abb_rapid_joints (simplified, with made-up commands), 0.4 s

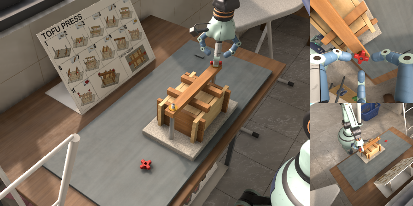R joints 17 -2 114 4 59 47, 351 -106 189, -1 1 -100, 41 -91 -1, 48, tips 0 -32 133, 28 16 132, -28 16 133. Torso joints 181. Base. Camera -28 767 848, 43 -60 -68, -81 -59 1
MoveAbsJ [17.4,-2.0,113.6,4.0,58.6,46.8], v10, fine, tool0;
g_MoveTo 47.9;
Set_thumb [0.0,-32.0,132.8];
Set_index [27.8,15.9,132.0];
Set_middle [-27.8,15.7,132.7];
Set_torso [181.1];
Set_base [0.0,0.0,0.0];

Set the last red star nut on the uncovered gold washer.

MoveAbsJ [14.3,-3.5,113.1,3.2,60.4,46.9], v60, fine, tool0;
g_MoveTo 41.1;
Set_thumb [0.0,-28.0,132.8];
Set_index [23.7,13.9,133.0];
Set_middle [-23.7,13.7,132.7];
Set_base [-0.1,0.0,0.0];
